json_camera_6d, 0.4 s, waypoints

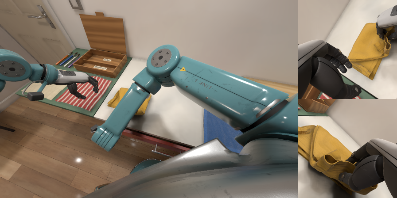R -96 65 526, 11 24 96, 26 -94 21, 0, tips 16 43 122, 21 60 126, 2 56 125. L -268 -25 447, 0 57 82, -71 58 -40, 39, tips 15 -20 124, 21 -74 125, 4 -74 125. Base. Head -20 55. Camera 616, 0 -57 -82
{"right": {"position": [-0.096, 0.065, 0.526], "rotation": [-0.958, -0.232, 0.168, 0.265, -0.941, 0.209], "gripper": 0.000, "thumb": [0.016, 0.043, 0.122], "index": [0.021, 0.060, 0.126], "middle": [0.002, 0.056, 0.125]}, "left": {"position": [-0.268, -0.025, 0.447], "rotation": [0.704, 0.583, -0.406, -0.710, 0.576, -0.404], "gripper": 0.039, "thumb": [0.015, -0.020, 0.124], "index": [0.021, -0.074, 0.125], "middle": [0.004, -0.074, 0.125]}, "base": [0.000, 0.000, 0.000], "head": [-0.349, 0.960]}

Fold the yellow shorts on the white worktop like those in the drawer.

{"right": {"position": [-0.097, 0.067, 0.524], "rotation": [-0.956, -0.240, 0.171, 0.275, -0.933, 0.231], "gripper": 0.000, "thumb": [0.018, 0.063, 0.112], "index": [0.020, 0.040, 0.117], "middle": [0.004, 0.050, 0.121]}, "left": {"position": [-0.268, -0.025, 0.447], "rotation": [0.704, 0.583, -0.406, -0.710, 0.576, -0.404], "gripper": 0.040, "thumb": [0.015, -0.020, 0.124], "index": [0.021, -0.074, 0.125], "middle": [0.004, -0.073, 0.125]}, "base": [0.000, 0.000, 0.000], "head": [-0.349, 0.960]}
